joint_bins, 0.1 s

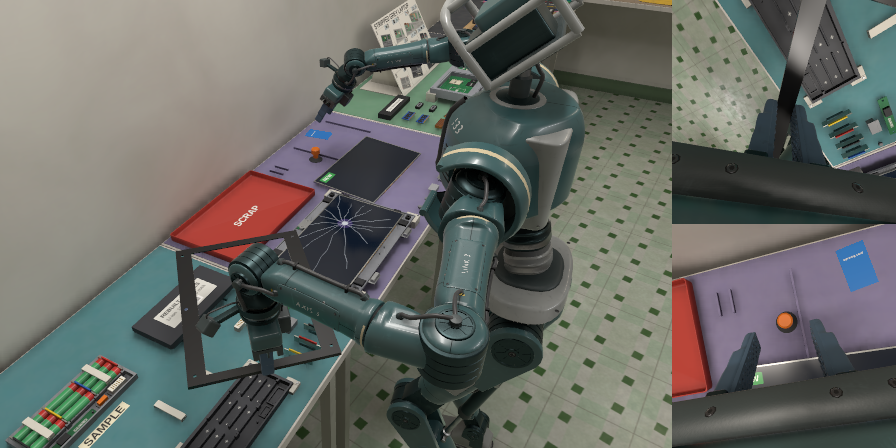R joints 92 58 -102 79 -103 54 -149, 618 -407 168, 49 -5 -87, -8 -100 1, 52. L joints 102 103 -102 111 88 -91 48, 304 511 180, 0 0 -100, 64 -77 0, 16. Torso joints 404. Base. Camera -59 1031 937, 33 -73 -60, -92 -40 -1

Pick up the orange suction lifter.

128 128 128 128 128 128 128 120 128 128 128 128 128 127 128 0 120 128 128 128
